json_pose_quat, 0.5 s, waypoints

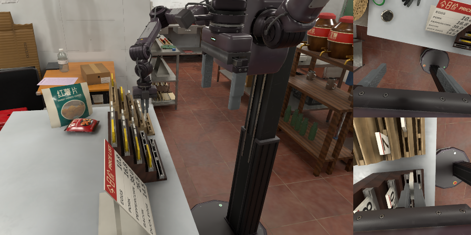R 401 -241 183, 0 0 -100, -99 11 0, 7. L 405 452 547, 0 0 -100, 0 -100 0, 110. Base. Camera 664 895 743, -31 -83 -46, -94 34 3
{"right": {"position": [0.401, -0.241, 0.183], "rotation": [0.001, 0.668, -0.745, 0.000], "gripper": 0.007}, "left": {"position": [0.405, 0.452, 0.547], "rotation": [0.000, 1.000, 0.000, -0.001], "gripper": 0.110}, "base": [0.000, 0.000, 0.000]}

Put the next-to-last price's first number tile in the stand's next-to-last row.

{"right": {"position": [0.434, -0.091, 0.161], "rotation": [-0.001, 0.668, -0.744, 0.000], "gripper": 0.000}, "left": {"position": [0.406, 0.454, 0.546]}}
